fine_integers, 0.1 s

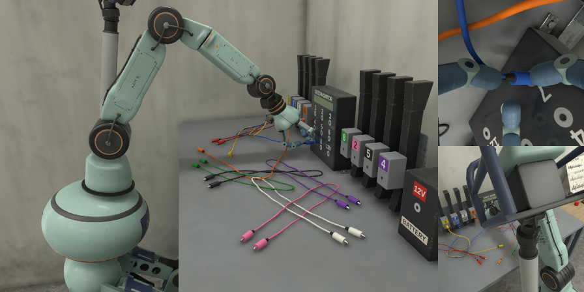R 599 23 47, 59 -1 -80, 80 -2 59, 31, tips 0 -18 131, 23 14 130, -22 13 130. Base. Camera 197 -1059 447, 9 94 -33, 99 -12 -6
59854,2304,4697,18723,18377,6059,3108,0,-1800,13059,2277,1381,13017,-2236,1325,13000,0,0,0

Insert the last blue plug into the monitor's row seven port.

59589,2333,6263,18730,18381,6044,3816,0,-3260,13323,2183,1262,13219,-2157,1297,13234,3,1,0
